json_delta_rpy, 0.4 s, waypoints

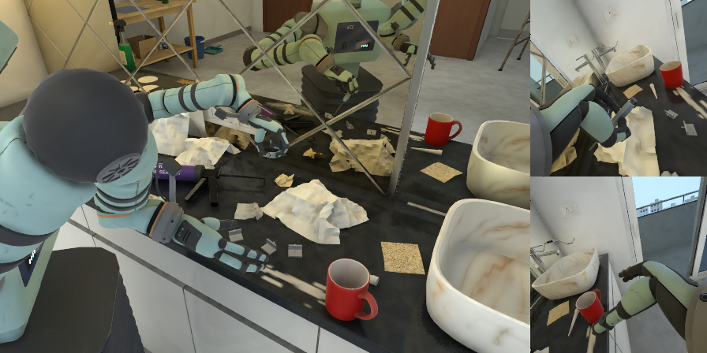R 444 -103 222, 82 28 -51, 32 -95 -2, 81, tips 13 -10 103, 18 89 104, 3 90 105. L 567 213 179, 4 -39 -92, -89 41 -21, 3, tips 15 -28 90, 15 -48 91, 6 -38 53. Camera 383 -553 649, 17 82 -55, 98 -21 -1

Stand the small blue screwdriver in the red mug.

{"right": {"position": {"x": 0.0, "y": 0.1, "z": 0.1}, "rotation": {"roll": 0.1, "pitch": -0.1, "yaw": 0.0}}, "left": {"position": {"x": 34.3, "y": -136.6, "z": 32.8}, "rotation": {"roll": -18.7, "pitch": 7.4, "yaw": 13.5}, "grip": 0.00, "thumb": {"thumb_x": 0.9, "thumb_y": -10.4, "thumb_z": -5.5}, "index": {"index_x": 2.0, "index_y": 10.1, "index_z": -5.9}, "middle": {"middle_x": 0.0, "middle_y": 0.0, "middle_z": -0.1}}}
